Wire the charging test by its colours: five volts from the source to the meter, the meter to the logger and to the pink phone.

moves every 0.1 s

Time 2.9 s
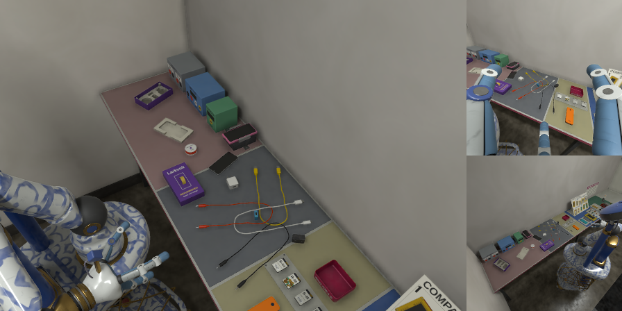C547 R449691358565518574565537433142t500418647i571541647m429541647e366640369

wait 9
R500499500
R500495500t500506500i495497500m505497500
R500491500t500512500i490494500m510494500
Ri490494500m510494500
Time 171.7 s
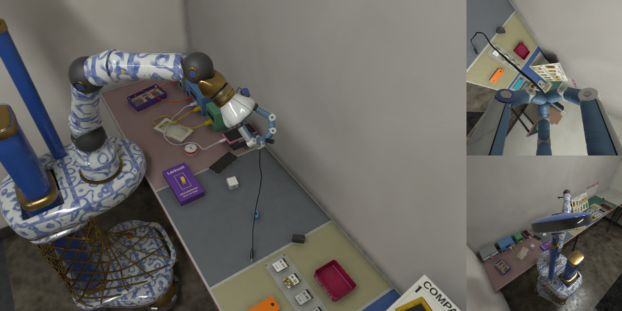C547 R523656418568567470547429448000t500496631i509505631m493503631e405635458

R498448500488492493500t500516486i478487479m521488479
R498452500489494494500t500518484i476486476m523487476
R499457501492495495500
R499465501494496496500
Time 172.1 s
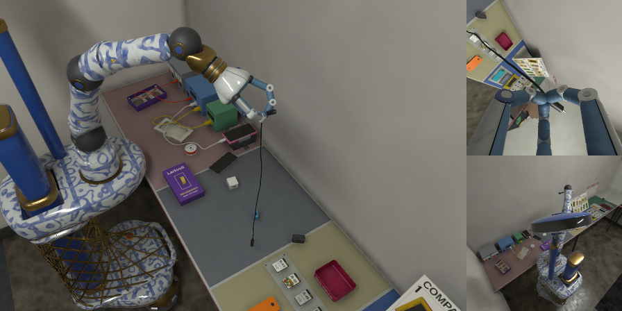C547 R522636418576556468545419463000t500496631i509505631m493504631e404635459

R499474500495498496500
R499484500
R500493500498500499500
hold
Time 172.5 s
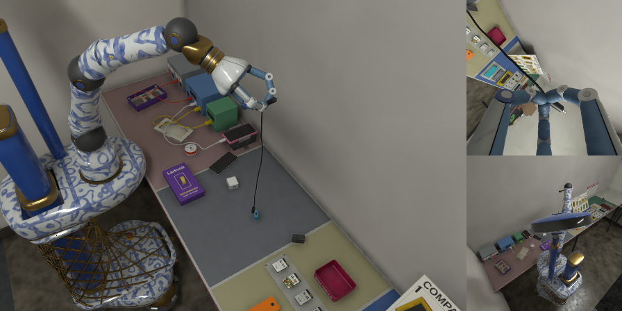C547 R522630418578553467543416467000t500496631i509505631m493503631e404635459

Rt500515487i480488481m520489481
Rt500513490i482489485m518491485
hold
hold
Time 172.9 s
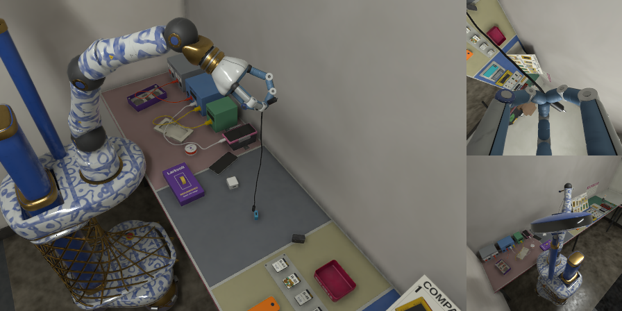C547 R522630418578553467543416467000t500496632i509505632m493503631e404635459

Rm518490484
Ri482489484
hold
hold
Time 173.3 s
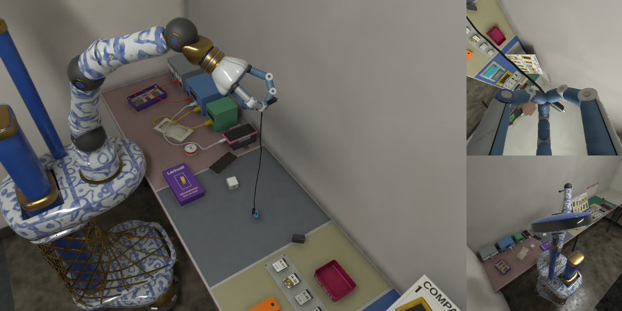C547 R522630418578553467543416467000t500496632i509505632m493503631e404635459

hold
hold
R497499509501500502500
R494499518502500504500
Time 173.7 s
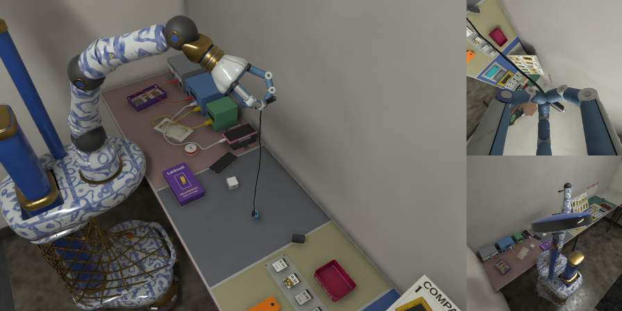C547 R521630421577555467545417466000t500496632i509505632m493503631e404635460

R492499523502500505500
R492500524502500505500
R491499527502500505500
R490498531501499506500
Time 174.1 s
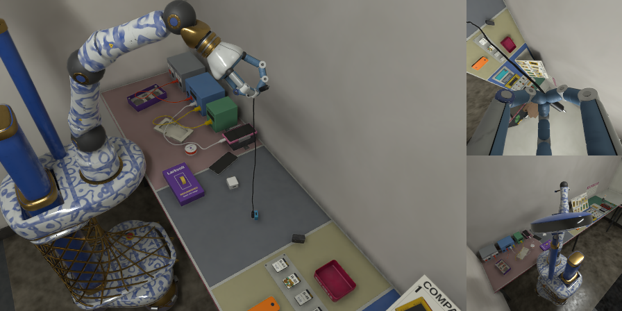C547 R517630432573561469551421465000t500496632i509505632m493503631e403633464

R488498537500499506500t500514488i481489482m519490482
R487498541500498507500
R484497545500498507500
R483497549499497507500t500516487i479487480m521489480
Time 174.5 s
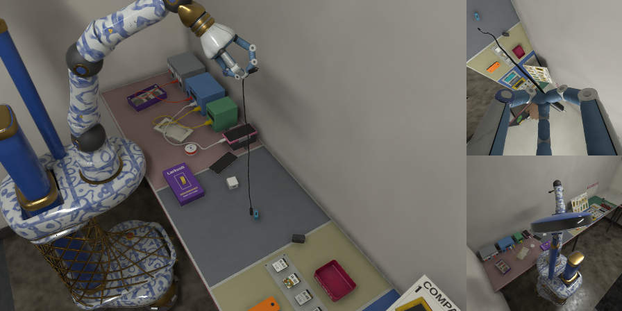C547 R511629448568567470558426467000t500496632i509505632m493503631e401631470

R481497555498497507500t500518485i477486477m523487477
R479497558498497507500t500518483i476486475m524487475
R477497560498496507500
R475497560498495507500t500518483e499500511
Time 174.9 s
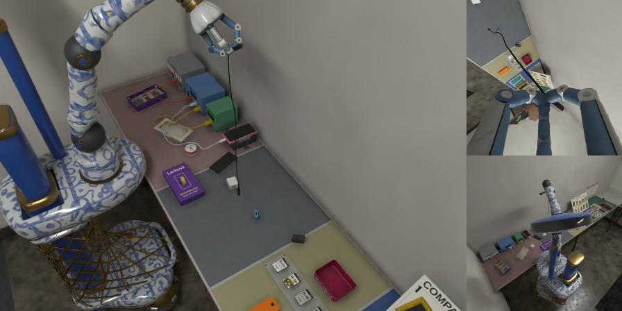C547 R500628476562573471568431474000t500497632i508505632m493504631e398630478

R474498560498495506500e500500510
R473499561498495505500e501500512
R471499561499495504500
R470499559499494504500
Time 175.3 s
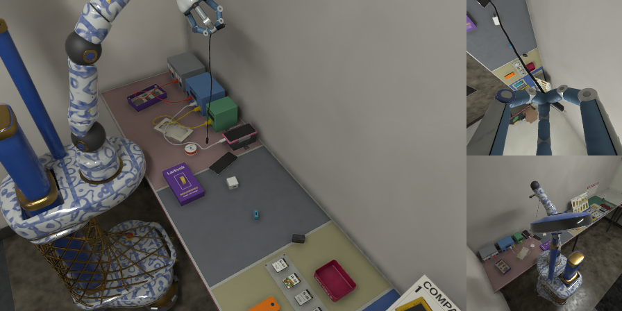C547 R487627503560576473574435481000t500497632i508505632m493504631e397630483

R467499557499493504500
R465500556500493504500
R462501554501492503500
R460501551502491502500
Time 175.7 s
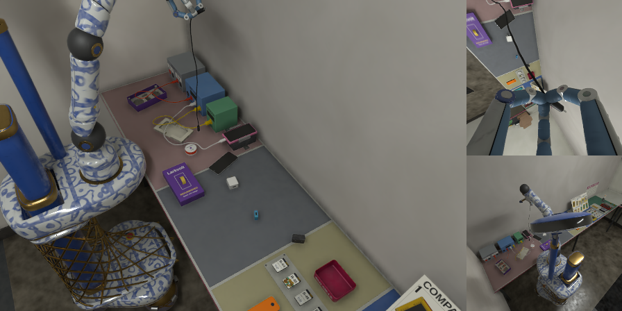C547 R471627526559578479578438490000t500497632i508505632m493504631e396630489

R457501548503491502500
R454503546504491503500
R452505543504491505500
R450505540504490506500
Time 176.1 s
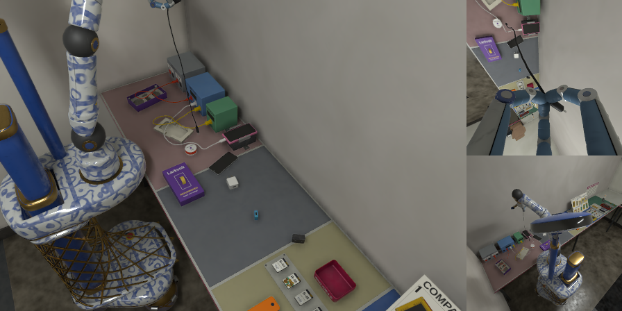C547 R450628546558581490581442498000t500497632i508505632m493504631e392630493

R449506538505490505500e496500506
R448508536506489505500
R448509533506489506500
R447510530505489507500
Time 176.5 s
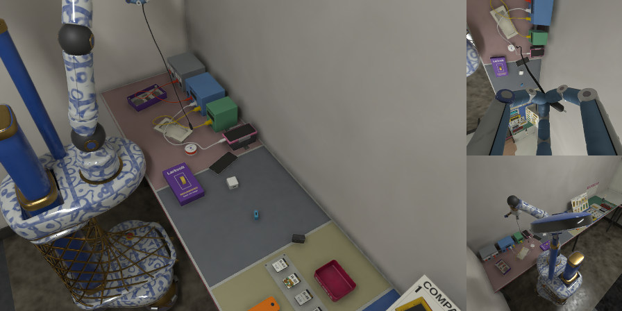C547 R426632561552585505585447507000t500497632i508505632m493504631e389630494

R449512528504490509500
R452515526502490510500
R456523524499491510500
R460532523497491510500
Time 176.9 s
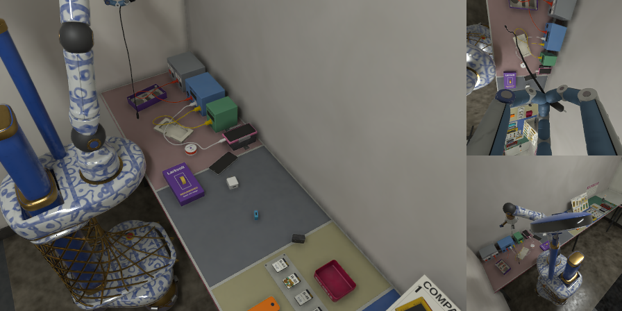C547 R405641571540591511589458519000t500497632i508505632m493504631e388630498

R465542523495491511500
R470551521494492511500e511503508
R476559521494492509500t500517485i477486478m522488478e513503505
R482563520496492509500t500515487i480488481m520489481e513503505
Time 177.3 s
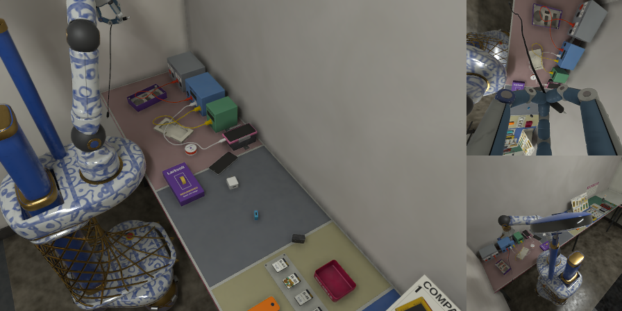C547 R393660578529595507590470531000t500496632i509506632m493503631e391631501

R488565520497491509500t500513490i482489485m517491485e514504504
R494566519499491508500t500511492i485491488m514492488e516505505
R499566519501492507500t500508494i488493491m511494491e519506506
R504564518502492507500t500506496i491494494m508496494e522509507
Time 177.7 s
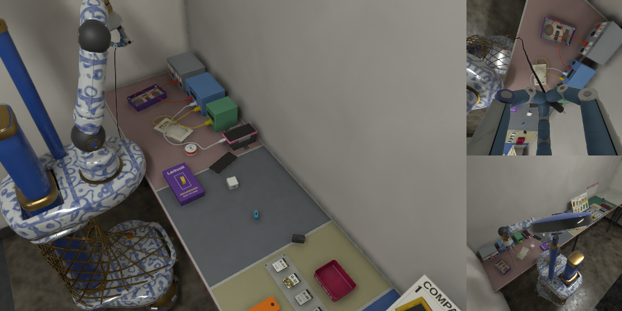C547 R389692587517598507588481544000t500496633i510506632m493503632e398634504

R510562518503492507500t500503498i494497497m505498497e525511509
R516561518504492506500i494497497e528514511
R521561519504492506500t500504497m505498497e531517512
R524560519505492505500e532520514
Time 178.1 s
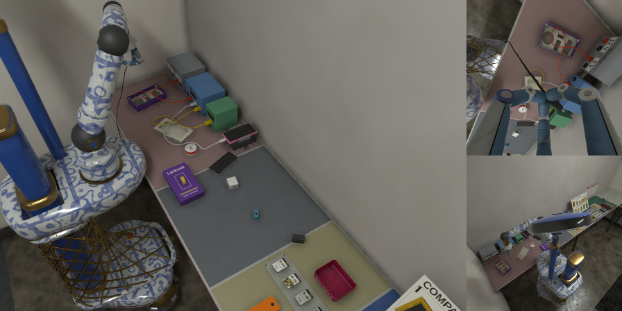C547 R396718595508599512583487554001t500495633i511506633m493503633e410640510

R527560519505493505500e533523515
R528560518505493505500e532527516
R528560518505493504500e531531516
R528561519505494503500e530534517
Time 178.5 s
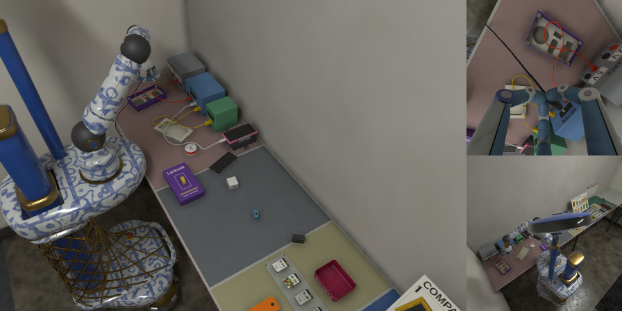C547 R407744604500598518578488561001t500495633i511506633m493503633e423652518

R528561518505495503500e528537518
R527560517504495502500e525538517
R524555515504495502500e521537515
R521549513504496502500e517535512
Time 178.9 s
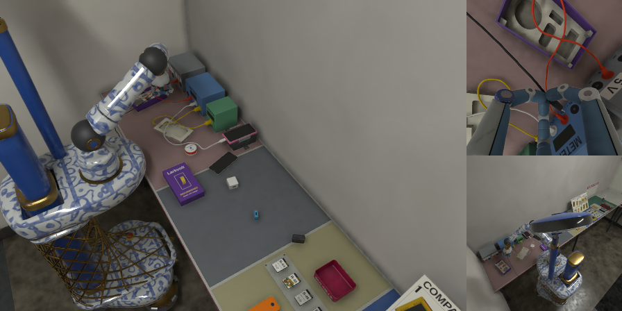C547 R417769612495597523574488567001t500495633i511506633m493503633e434668526

R520538511503497501500e513530509
R520527510e511525505
R519518510502499500500e508520504
R518511510
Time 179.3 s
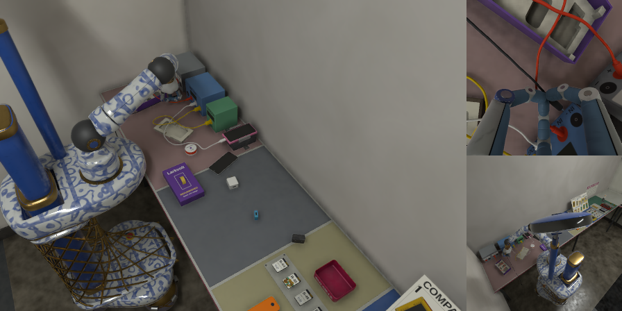C547 R425779617494597525572487568001t500495633i511506633m493503633e438680529

R517507509
R514505507
R508502504
hold
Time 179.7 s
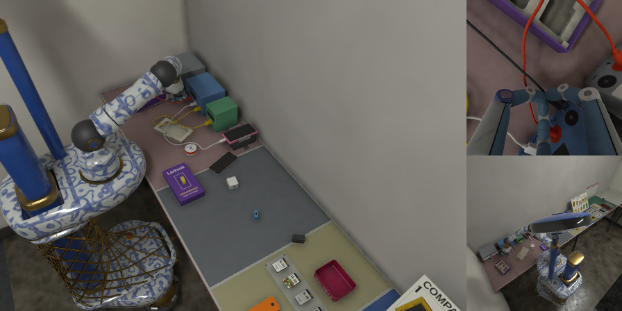C547 R429781619493597525572487568001t500495633i511506633m493503633e439685531

hold
hold
hold
hold
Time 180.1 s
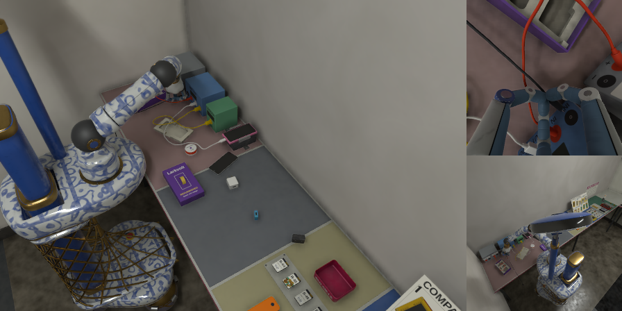C547 R429781619494597525572487568001t500495633i511506633m493503633e439684531

R501500500
hold
R501500501
hold
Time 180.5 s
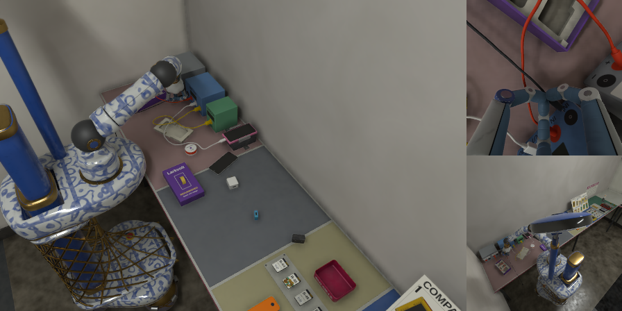C547 R430781620494597525572487568001t500495633i511505633m493503633e439685531

R500500500
hold
hold
hold
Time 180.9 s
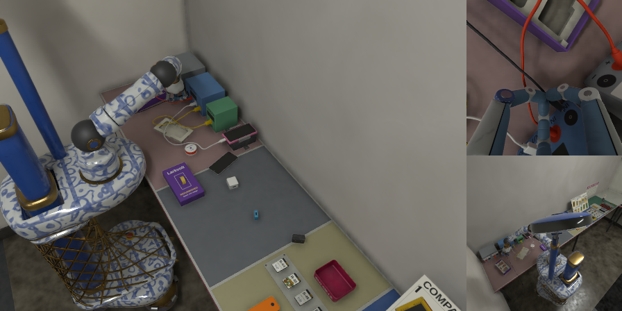C547 R430781620494597525572487568001t500495633i511505633m493503633e439685531

hold
hold
hold
hold
R505497500501497498500
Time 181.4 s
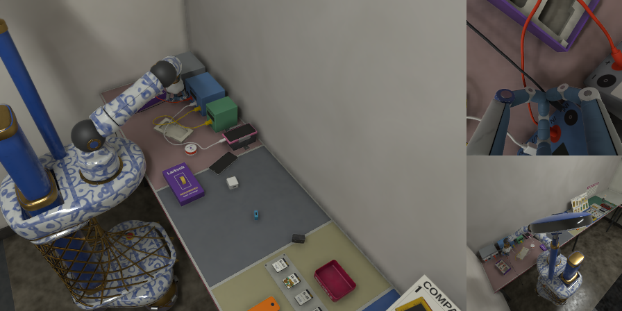C547 R430781620494597526572486569001t500495633i511505633m493503633e439685531

R508496501502494497500
R507497501501495498500
R504499501500498499500
R503501501
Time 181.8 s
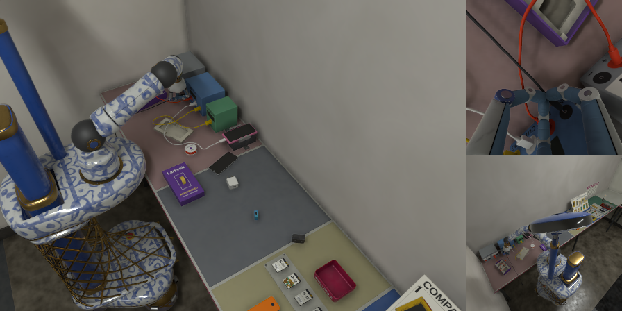C547 R433780620495596527567484572001t500495633i511505633m493503633e440685530

R504502502
R504501502
R504500502
hold
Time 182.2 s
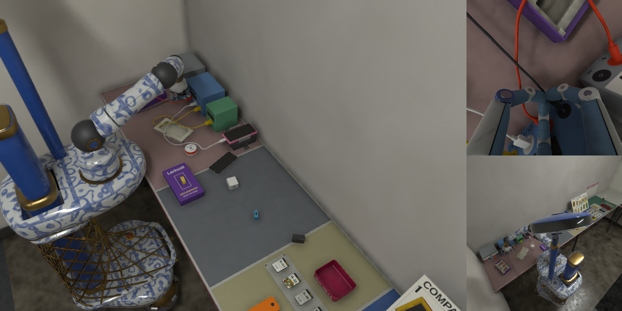C547 R434781621495596526567484572001t500495633i511505634m493503633e440686531

hold
hold
R502499501501503496500
R504499502503506491500
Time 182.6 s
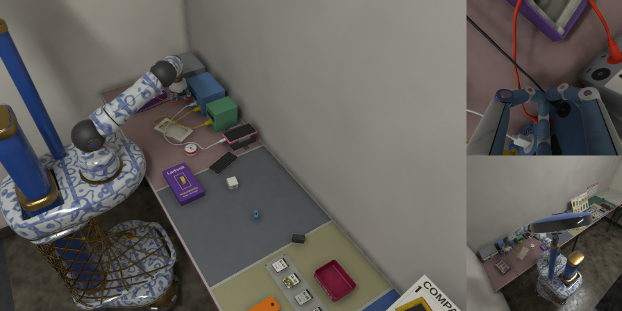C547 R435781621500596528569480570001t500494634i511505634m493503633e439685531

R506499503503508489500
R508499504502508490500
R509499504502505494500t500506496i491497495m506498496
R510499505i490497494m506497496
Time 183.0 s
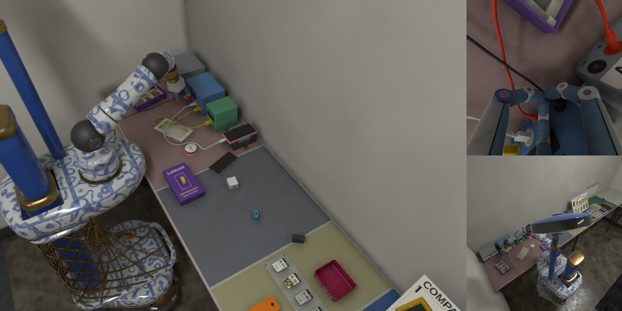C547 R436781622512595530571470563002t500493634i512503634m493502632e433679534

R510499504t500508495i489498493m507498495
R509500504t500509494i488498492m508498494e504505499
Rt500510494m509497494
Ri487497491m509497493
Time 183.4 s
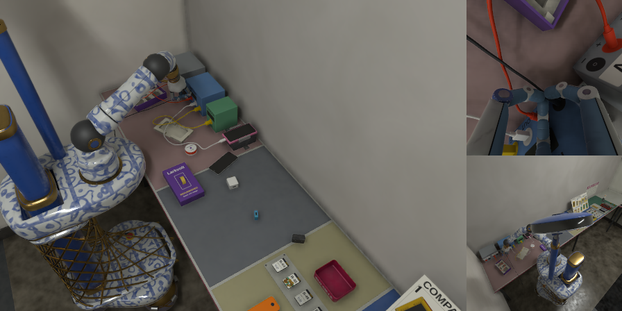C547 R437780623513594530571470563003t500492634i512502634m493502632e434680534

hold
Rt500511493i486497490m510496492
Rt500512493i485496490m511496492
R507500502t500513492i484496489m512496491
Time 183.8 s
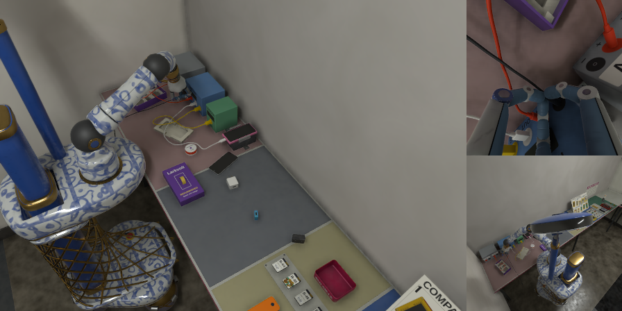C547 R437780623513594530571470563002t500492633i512502634m493502632e434680534

R508500502501502498500
R508500503502504496500t500513491i483495487m513495489
R509500503502504496500
R510499504502504496500t500514490i482495486m514494488
